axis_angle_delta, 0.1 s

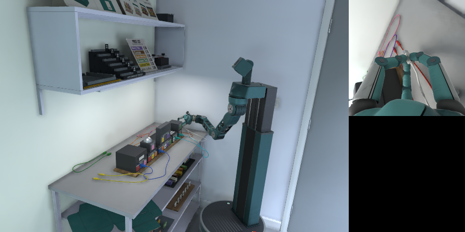R 298 -587 904, 72 -42 -55, -47 28 -83, 8, tips 0 -8 150, 13 8 153, -11 6 152. Base. Camera 1083 1465 1671, -33 -90 -30, -94 33 4

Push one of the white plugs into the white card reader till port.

position: -0.7 1.4 0.2; rotation: -0.59 0.76 -0.27 3.7; gripper: 0.0; thumb: 0.0 0.0 0.0; index: -0.8 -0.5 -0.4; middle: 0.8 -0.4 -0.4
base: 0.0 0.0 0.0
